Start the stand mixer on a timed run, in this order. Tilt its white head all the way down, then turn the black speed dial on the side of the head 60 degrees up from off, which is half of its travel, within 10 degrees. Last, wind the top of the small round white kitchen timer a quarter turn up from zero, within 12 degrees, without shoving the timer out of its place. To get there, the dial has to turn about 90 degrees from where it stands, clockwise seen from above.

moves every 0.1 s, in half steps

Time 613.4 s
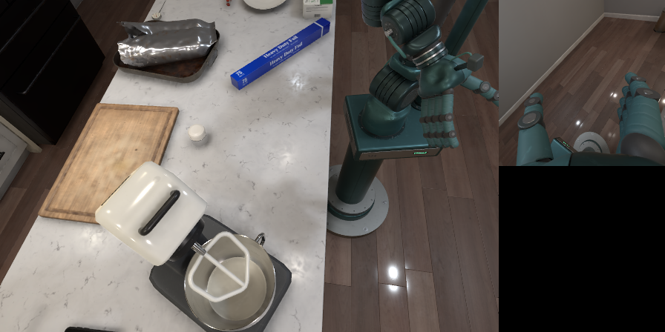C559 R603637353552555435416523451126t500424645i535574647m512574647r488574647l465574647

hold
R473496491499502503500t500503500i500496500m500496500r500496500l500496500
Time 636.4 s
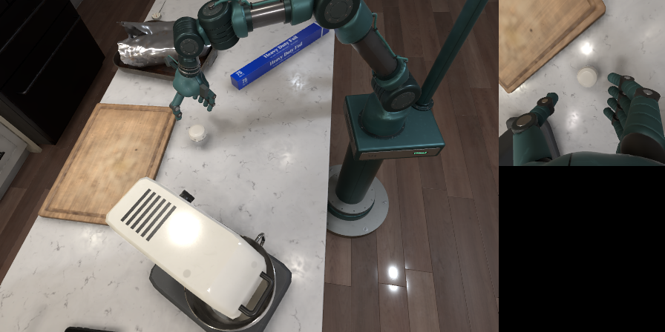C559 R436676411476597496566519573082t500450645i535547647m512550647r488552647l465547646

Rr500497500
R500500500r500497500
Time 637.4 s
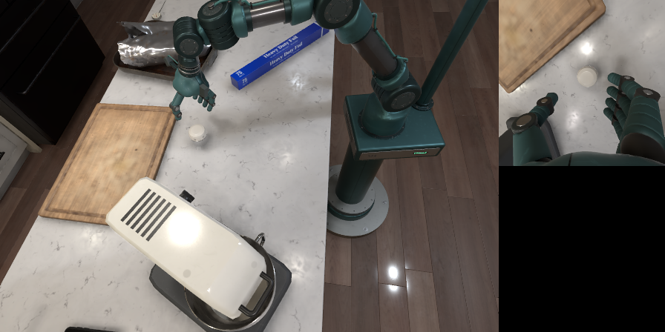C559 R436676411476597496566519573080t500450645i535547647m512549647r488549647l465547646

hold
hold
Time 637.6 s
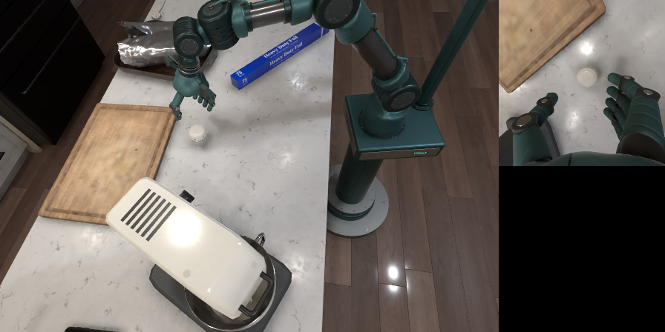C559 R436676411476597496566519573080t500450645i535547647m512549647r488549647l465547646

hold
hold
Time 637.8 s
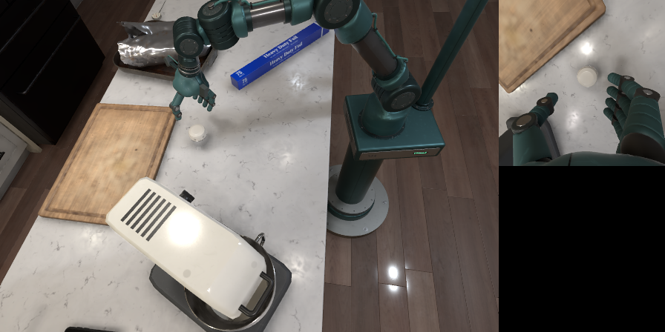C559 R436676411476597496566519573080t500450645i535547647m512549647r488549647l465547646

hold
hold
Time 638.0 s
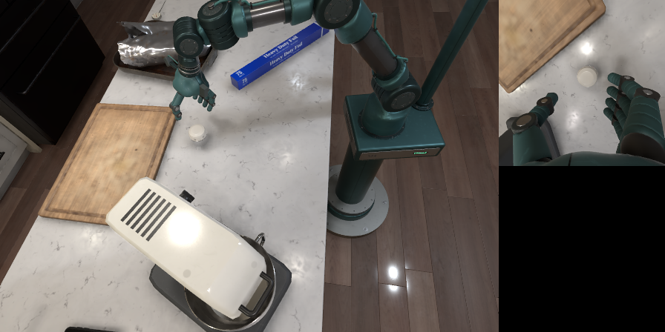C559 R436676411476597496566519573080t500450645i535547647m512549647r488549647l465547646

hold
hold
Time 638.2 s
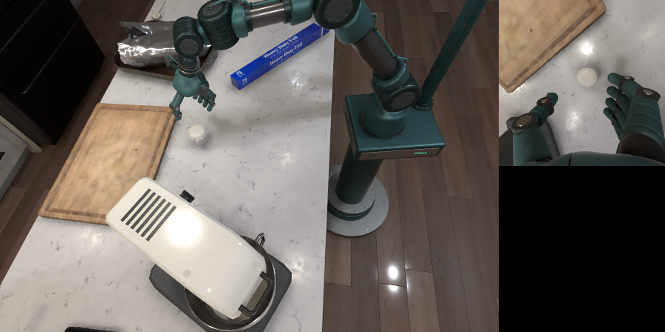C559 R436676411476597496566519573080t500450645i535547647m512549647r488549647l465547646

hold
hold
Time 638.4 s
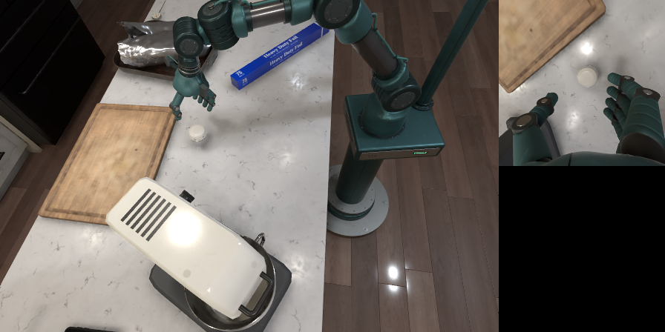C559 R436676411476597496566519573080t500450645i535547647m512549647r488549647l465547646

hold
hold
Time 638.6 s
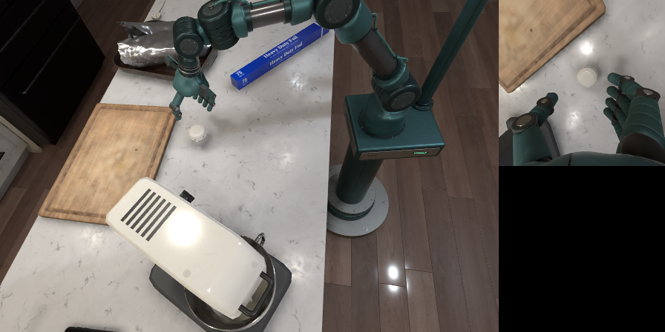C559 R436676411476597496566519573080t500450645i535547647m512549647r488549647l465547646

hold
hold
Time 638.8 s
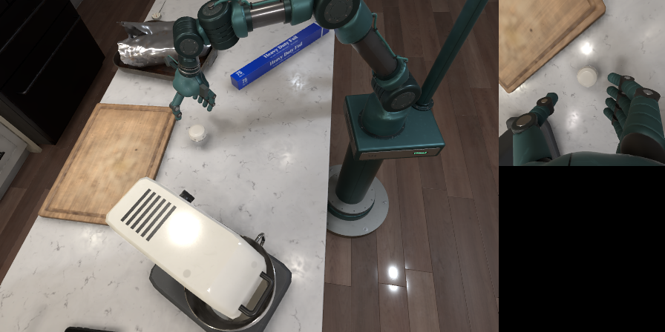C559 R436676411476597496566519573080t500450645i535547647m512549647r488549647l465547646

hold
hold
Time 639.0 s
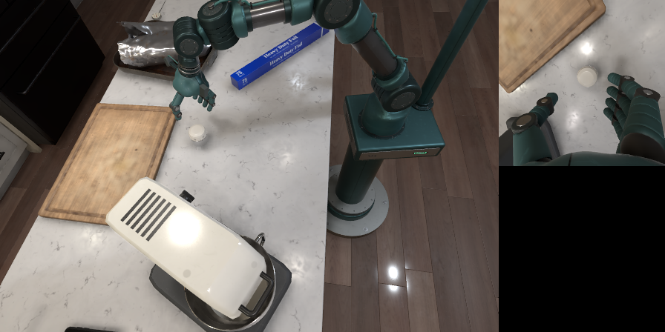C559 R436676411476597496566519573080t500450645i535547647m512549647r488549647l465547646

hold
hold
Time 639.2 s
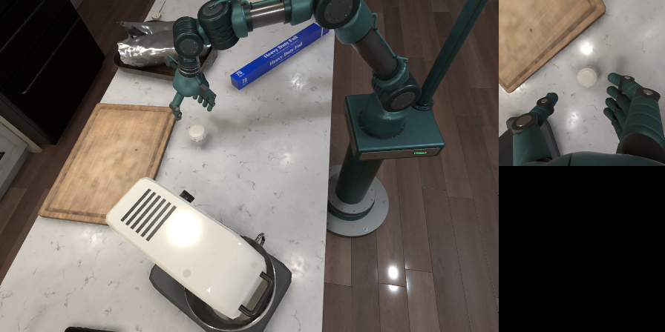C559 R436676411476597496566519573080t500450645i535547647m512549647r488549647l465547646

hold
hold
